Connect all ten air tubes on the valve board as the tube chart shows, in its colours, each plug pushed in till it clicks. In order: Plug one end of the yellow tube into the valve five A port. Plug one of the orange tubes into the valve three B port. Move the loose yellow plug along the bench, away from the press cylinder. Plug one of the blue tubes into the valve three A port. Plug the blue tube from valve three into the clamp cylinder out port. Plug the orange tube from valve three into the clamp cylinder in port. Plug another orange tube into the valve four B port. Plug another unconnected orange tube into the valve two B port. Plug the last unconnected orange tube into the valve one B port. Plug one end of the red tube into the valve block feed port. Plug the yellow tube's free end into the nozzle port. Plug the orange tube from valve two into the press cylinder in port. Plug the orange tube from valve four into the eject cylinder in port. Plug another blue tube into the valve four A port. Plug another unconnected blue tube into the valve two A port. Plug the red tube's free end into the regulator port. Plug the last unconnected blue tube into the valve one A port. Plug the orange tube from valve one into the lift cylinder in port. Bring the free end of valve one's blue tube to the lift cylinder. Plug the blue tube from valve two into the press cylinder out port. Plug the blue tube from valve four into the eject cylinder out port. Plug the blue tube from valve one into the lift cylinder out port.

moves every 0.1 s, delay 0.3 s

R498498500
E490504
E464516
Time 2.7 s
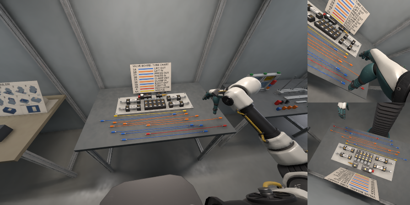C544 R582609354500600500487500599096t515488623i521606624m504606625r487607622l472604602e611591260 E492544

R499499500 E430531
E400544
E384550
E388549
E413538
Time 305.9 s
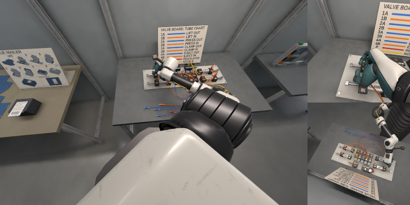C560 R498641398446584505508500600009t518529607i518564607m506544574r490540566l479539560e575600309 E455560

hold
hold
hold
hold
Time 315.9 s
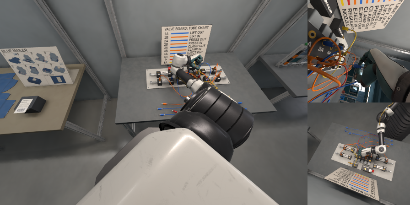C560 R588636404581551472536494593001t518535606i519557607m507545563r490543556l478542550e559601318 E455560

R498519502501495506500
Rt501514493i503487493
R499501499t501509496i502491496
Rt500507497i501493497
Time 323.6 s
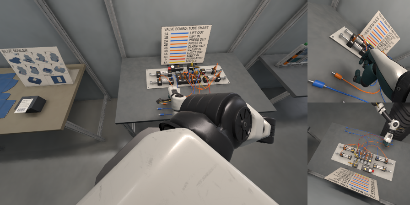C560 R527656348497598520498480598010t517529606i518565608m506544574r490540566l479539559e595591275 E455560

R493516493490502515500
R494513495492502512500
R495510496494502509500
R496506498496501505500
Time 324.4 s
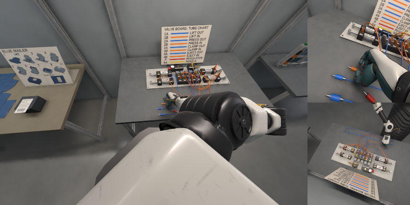C560 R521666342466594501503500600010t517529606i518565608m506544574r490540566l479539559e598586278 E455560

hold
hold
hold
hold
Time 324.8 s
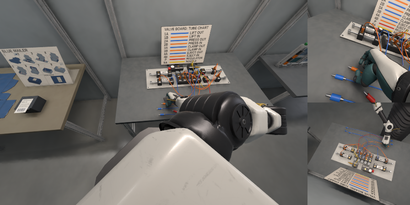C560 R522666342466594501503500600010t517529606i518565608m506544574r490540566l479539559e598586278 E455560

R498500500
hold
R498500500
hold
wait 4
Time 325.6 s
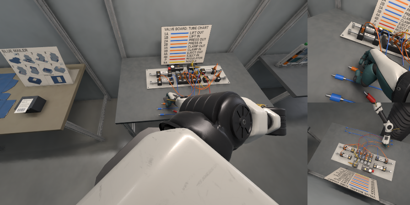C560 R522666342466594501503500600010t517529606i518565608m506544574r490540566l479539559e598586278 E455560

R493499494
R487499488500499500500
R480499481500495500500
R478499478500491500500
R479499480500492500500
R484499484
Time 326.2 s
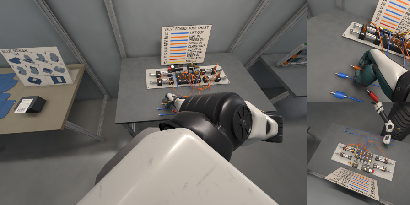C560 R518666338466594500501500600010t517529606i518565608m506544574r490540566l479539559e595592269 E455560

R490499491
hold
hold
hold
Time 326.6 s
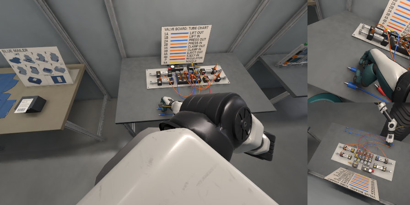C560 R512666332466594498494500600010t517529606i518565608m506544574r490540566l479539559e590600259 E455560

hold
hold
hold
hold
R497503502
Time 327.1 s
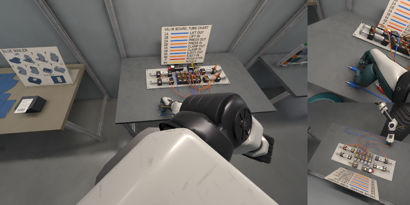C560 R512666332466594498494500600010t517529606i518565608m506544574r490540566l479539559e589600259 E455560

R496507503
R496511503
R497511501
R498509500
R498506500
R498504501
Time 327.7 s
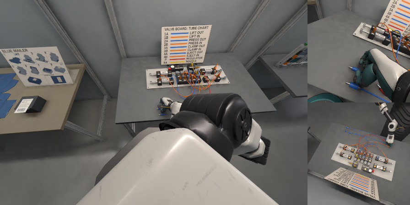C560 R511669333466594498494500600010t517529606i518565607m506544574r490540566l479539559e586603257 E455560

R499503502
R499502502
R499503502
hold
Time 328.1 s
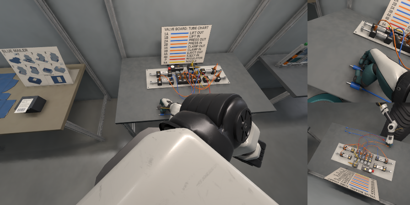C560 R511672333466594498494500600010t517529606i518565608m506544574r490540566l479539559e585605256 E455560

Rr500501500
hold
hold
Rt500504500i500495500
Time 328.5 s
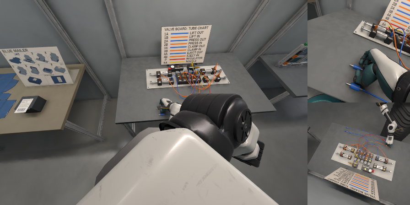C560 R511672334466594499494499600010t517529607i518565607m506544574r490539566l479539559e584605257 E455560

hold
Rt500504500
Ri500495500
Rt500502500i500495500
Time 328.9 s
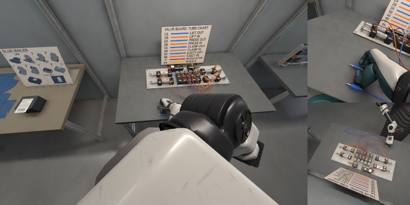C560 R511672334466594499494499600007t517531607i518563608m506544574r490540565l479539559e584605256 E455560

Rt500498500
Rt500499499i500499499
Rt501502498i501498498m500500497r500501498l500500498
Rr500500497l501500497
